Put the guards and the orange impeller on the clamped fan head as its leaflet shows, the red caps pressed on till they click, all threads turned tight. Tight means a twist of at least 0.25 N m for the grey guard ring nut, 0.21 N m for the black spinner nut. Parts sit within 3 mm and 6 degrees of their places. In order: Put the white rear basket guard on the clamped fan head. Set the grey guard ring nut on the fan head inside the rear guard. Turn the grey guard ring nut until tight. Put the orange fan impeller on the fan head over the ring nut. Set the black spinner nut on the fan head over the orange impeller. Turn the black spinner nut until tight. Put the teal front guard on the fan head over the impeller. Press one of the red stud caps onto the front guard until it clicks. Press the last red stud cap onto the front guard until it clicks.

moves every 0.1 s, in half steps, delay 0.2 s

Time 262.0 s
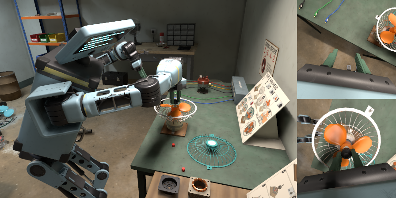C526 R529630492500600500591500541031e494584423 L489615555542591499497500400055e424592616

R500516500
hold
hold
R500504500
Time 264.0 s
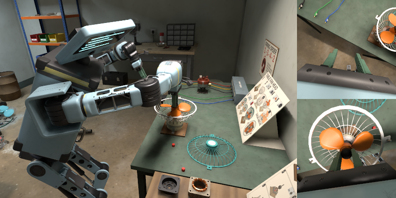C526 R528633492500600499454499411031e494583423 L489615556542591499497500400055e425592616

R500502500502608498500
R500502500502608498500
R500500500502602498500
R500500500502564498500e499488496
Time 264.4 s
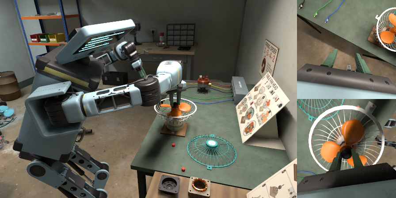C526 R528634492500600499404499472031e494582424 L489615555542591499497500400055e425592616

hold
R500500500500504500500
hold
hold
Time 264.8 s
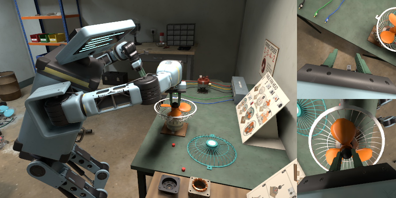C526 R528634492500600500401500511031e494581423 L489615555542591499497500400055e425592616

R498500500500500500510
hold
R500500500
hold
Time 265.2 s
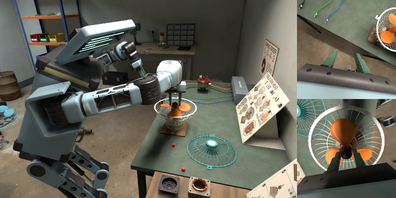C526 R528634492500600500401500511041e494581423 L489615555542591499497500400055e425592616

R500500500500492500500
R500500500500454500500
R500500500498414500500
R500500500498394500500
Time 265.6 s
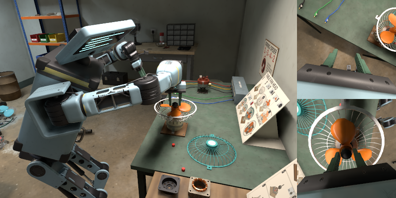C526 R528634492500600500400500504041e494581423 L489615555542591499497500400055e425592616

R500500500498390500500
R500500498498390500500
R500500498498392502500
R500500500498392502500
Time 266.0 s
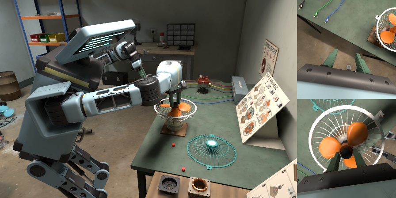C526 R528634492500600500426500432041e494582423 L489615555542591499497500400055e425592616

R500500502500390500500
R500500500500392500500
R500500498498392500500
R500500500498392500500
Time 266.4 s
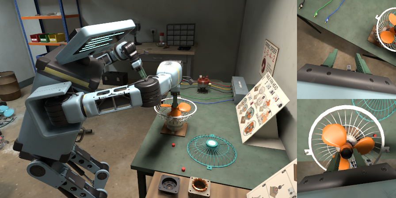C526 R528633492500600500499500400041e494583423 L489615555542591499497500400055e425592616

R500500500498390502500
R500500500498390502500
R500500500498390500500
R500500500500392500500
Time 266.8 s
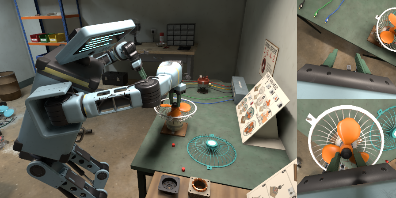C526 R528633492500600499573500432041e494584423 L489615555542591499497500400055e425592616

R500500500500392502500
R500500498498392500500
R500500500498390500500
R500500500498390500500
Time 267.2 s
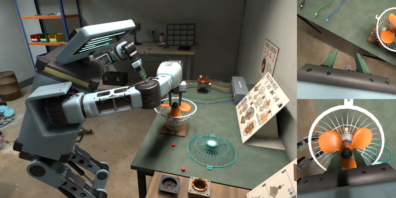C526 R528633492500600500600500506041e494585423 L489615555542591499497500400055e425592616

R500500500498392502500
R500500500498392502500
R500500500500392502500
R500500500500390500500
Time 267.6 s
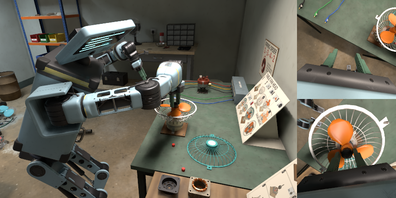C526 R528633492500600499564501577041e494585423 L489615555542591499497500400055e425592616

R500500498498390500500
R500500500498392500500
R500500500498390502500
R500500500498390502500
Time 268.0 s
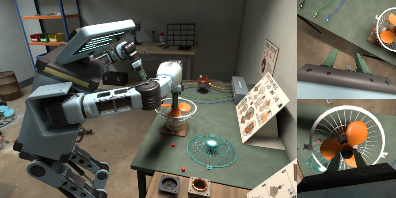C526 R529633492500600500486500599041e494586423 L489615555542591499497500400055e425592616

R500500500498400500500
R500500500500436500500
hold
hold
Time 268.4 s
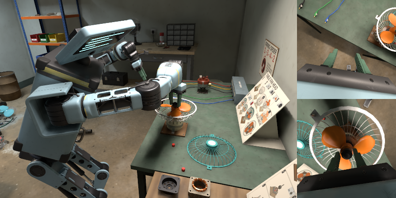C526 R528633492500600500422500563041e494586423 L489615555542591499497500400055e425592616

R500500500500500500479
hold
hold
hold
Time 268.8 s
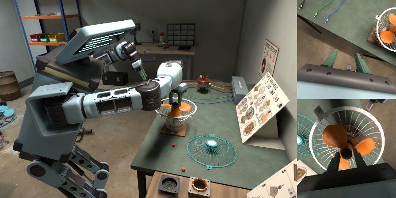C526 R528633492500600500419500559034e494586423 L489615555542591499497500400055e425592616

R500500498500508500500
R500500498500546500500
R500500498500588500500
R500500498500606498500
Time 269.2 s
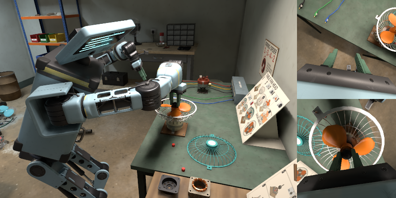C526 R528633492500600500423499564030e494586423 L489615556542591499497500400055e425592616

R502500498500610498500
R502500498502612500500e498492498
R503500496502610500500
R503500496502610498500
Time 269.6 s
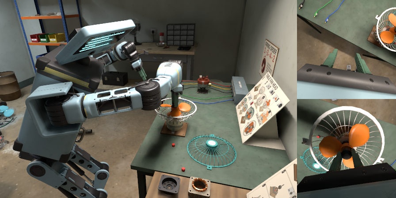C526 R528633492500600500491500600030e494586423 L489615556542591499497500400055e425592616

R503500496502612498500
R501500494502612498500
R501500494502610498500
R501500494502610498500
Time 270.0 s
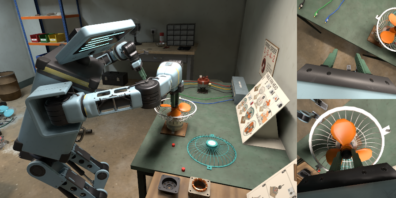C526 R528633492499600499567501574030e494585423 L489615556542591499497500400055e425592616

R501500494500610498500
R501500494500610498500
R499500494500610498500
R500500492500610498500
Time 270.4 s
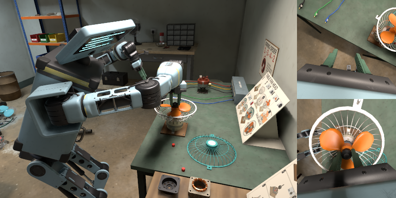C526 R529634493499600500600501492030e494585423 L489615556542591499497500400055e425592616

R500500492498610498500
R497500493498610500500
R497500493500610500500
R497500493500610500500e499488496
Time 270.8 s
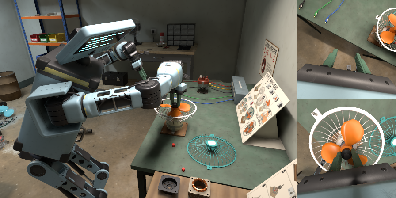C526 R529634492500600501569501428030e494585423 L489615556542591499497500400055e425592616

R497500493500610502500
R497500495500610502500
R497500495502610500500
R497500495502610500500
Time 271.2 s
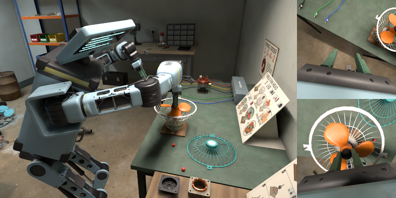C526 R529634492500600500494500400030e494583423 L489615556542591499497500400055e425592616

R496500497502610500500
R496500497502608500500
R498500498502608498500
R498500498502612498500
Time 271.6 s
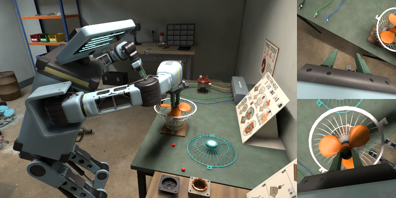C526 R529634492499600500423499436030e494583423 L489615556542591499497500400055e425592616

R498500498502604498500
R498500498500564498500
hold
hold
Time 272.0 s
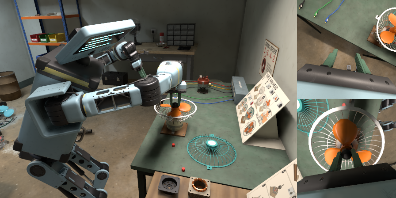C526 R528634492499600500400499509030e494582423 L489615555542591499497500400055e425592616

R500500498
R500500498500502498511
hold
hold
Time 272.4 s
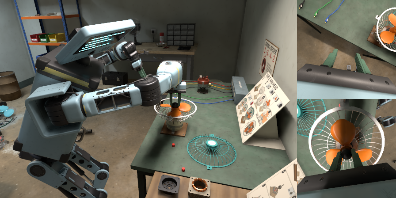C526 R528634492499600500401499511031e494582423 L489615555542591499497500400055e425592616

hold
R500500500498492500500
R500500500498454500500
R500500500498412500500
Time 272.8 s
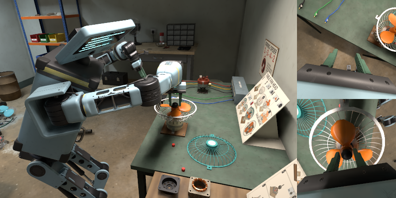C526 R529634492500600500401500511041e494582422 L489615555542591499497500400055e425592616

R500500500498394502500
R500500500498392502500
R500500502500390500500
R500500502500392500500
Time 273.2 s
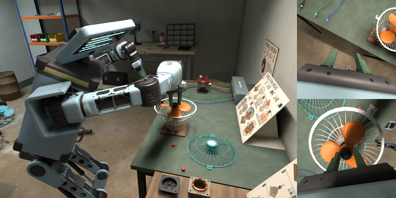C526 R529634491500600500414499449041e494582423 L489615555542591499497500400055e425592616

R500500500498392500500
R500500500498392500500
R500500500498390500500
R500500500498390502500
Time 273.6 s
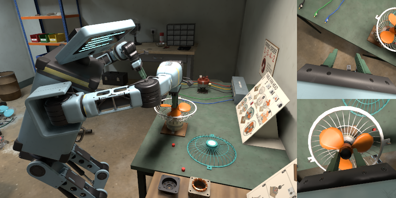C526 R529634492500600500478500402041e494583423 L489615555542591499497500400055e425592616

R500500500498390502500
R500500500498390500500
R498500500500392500500
R500498500500392502500
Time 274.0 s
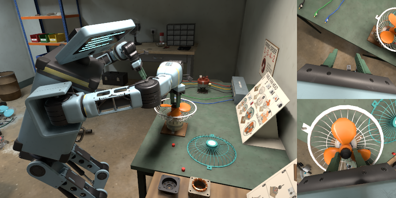C526 R529634492500600499557500418041e494584423 L489615555542591499497500400055e425592616

R500500500498390500500
R500500500498392500500
R500500500498392500500
R500500500498390500500
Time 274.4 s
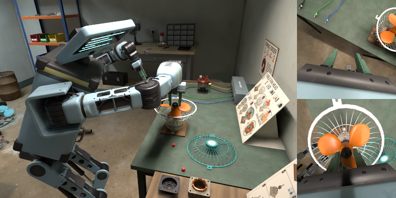C526 R528634492500600500599500486041e494585423 L489615555542591499497500400055e425592616

R500500500498392502500
R500500500498392502500
R500500500500392502500
R500500500500390502500
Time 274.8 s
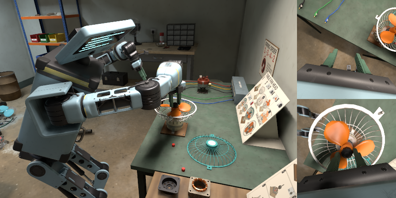C526 R528633492500600499578500562041e494585423 L489615555542591499497500400055e425592616

R500500500498392500500
R500500500498390500500
R500500500498390500500
R500500500498392500500
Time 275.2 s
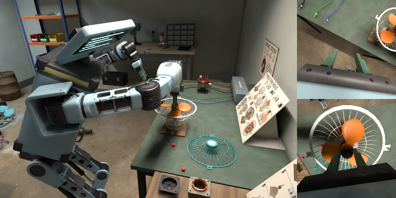C526 R528633492500600500507500600041e494586423 L489615555542591499497500400055e425592616

R500500500498392502500
R500500500498398502500
R500500500500436500500
R500498500500476500500
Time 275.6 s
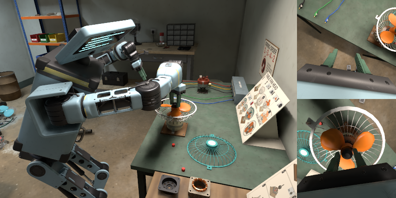C526 R528633492500600500433500574041e494586423 L489615555542591499497500400055e425592616

hold
R500500500500500500479
hold
hold
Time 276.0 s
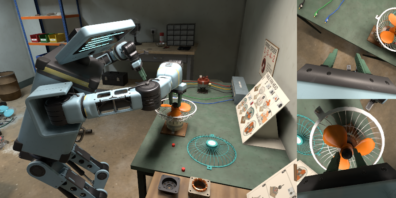C526 R528633492500600500419500559041e494586423 L489615555542591499497500400055e425592616

hold
R502500500500508500500
R502500500500546500500
R502500500500588498500
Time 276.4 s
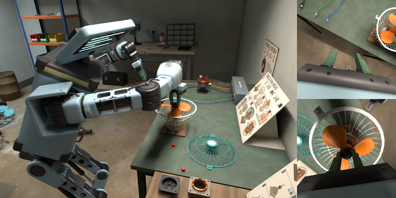C526 R528633492499600500420499560031e494586423 L489615555542591499497500400055e425592616

R502500498500608498500
R502500498502610498500e500492498
R502500498502610498500
R503500496502610498500
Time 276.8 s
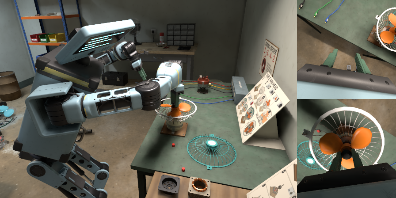C526 R528633492500600500471500596031e494586423 L489615556542591499497500400055e425592616

R503500496502612500500
R503500495502612500500
R503500495502610498500
R503500495500610498500
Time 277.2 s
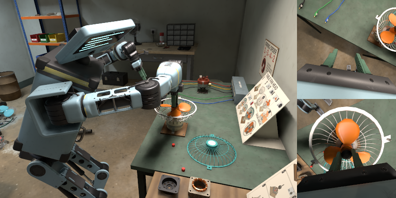C526 R528633492499600500550500586031e494585423 L489615556542591499497500400055e424592616

R502500492500612498500
R502500492500612498500
R502500492500610498500
R500500492500612500500
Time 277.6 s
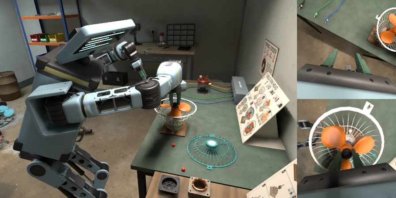C526 R528633493500600500599500513031e494585423 L489615556542591499497500400055e424591616

R500500492500612500500
R498500491500610500500e501492496
R498500491500612500500e500488498
R497500493500612502500
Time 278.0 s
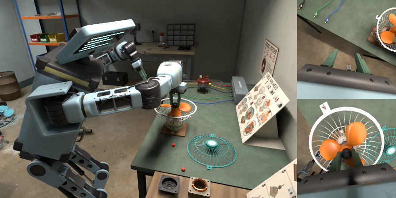C526 R529633493500600501583500444031e494585423 L489615556542591499497500400055e424591616

R497500493500610502500
R497500493500610500500
R497500495500612500500
R497500495502612502500
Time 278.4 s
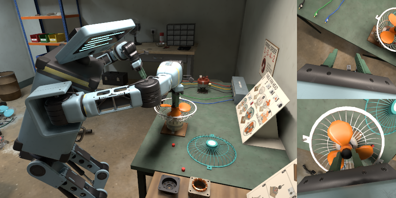C526 R529634492500600500515500401031e494584423 L489615556542591499497500400055e424591616

R497500495502612502500
R497500495502612500500
R496500497502610500500
R498500498502610500500
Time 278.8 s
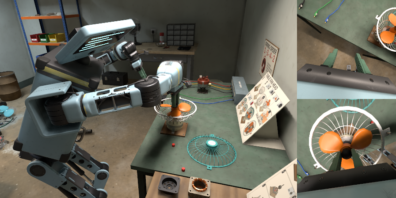C526 R529634492500600500437500422031e494583423 L489615556542591499497500400055e424591616

R498500498502610500500
R498500498502604498500
R498500498500564498500
R500500498500524500500
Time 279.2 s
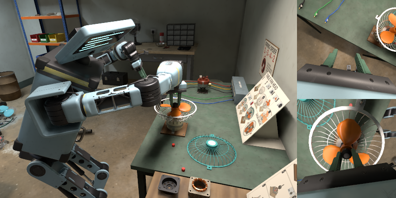C526 R529634492500600500400500501031e494582422 L489615556542591499497500400055e424591616

hold
hold
R500500498500500500510
hold
